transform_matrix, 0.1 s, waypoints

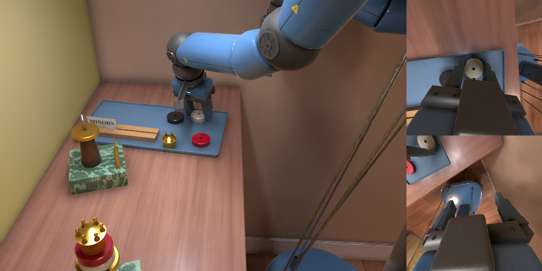R 324 -225 147, 8 0 -100, 0 -100 0, 94. L 481 -112 22, -2 -34 -94, -100 9 -1, 45. Camera 152 677 561, 30 -75 -58, -93 -38 1
right matrix: 0.996 0.000 0.085 0.324 -0.001 -1.000 0.003 -0.225 0.085 -0.003 -0.996 0.147; gripper: 0.094
left matrix: -0.085 -0.996 -0.025 0.481 -0.936 0.088 -0.342 -0.112 0.343 -0.006 -0.939 0.022; gripper: 0.045

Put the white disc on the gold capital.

right matrix: 0.997 0.000 0.081 0.324 0.000 -1.000 0.002 -0.225 0.081 -0.002 -0.997 0.146
left matrix: -0.082 -0.996 -0.031 0.484 -0.935 0.088 -0.344 -0.103 0.346 0.001 -0.938 0.046; gripper: 0.032
